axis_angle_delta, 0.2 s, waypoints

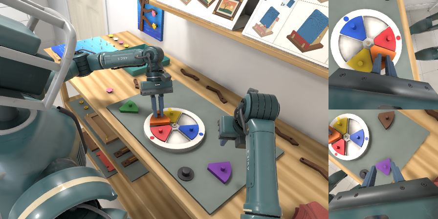R 498 -230 141, 28 32 -91, 75 -66 0, 40. L 462 62 65, -18 -43 -88, -92 40 0, 12. Base. Camera 29 -480 628, 51 60 -62, 79 -62 5

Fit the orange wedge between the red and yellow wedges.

left position: 0.0 0.1 -0.5; rotation: 0.01 -0.06 1.00 0.3; gripper: 0.0
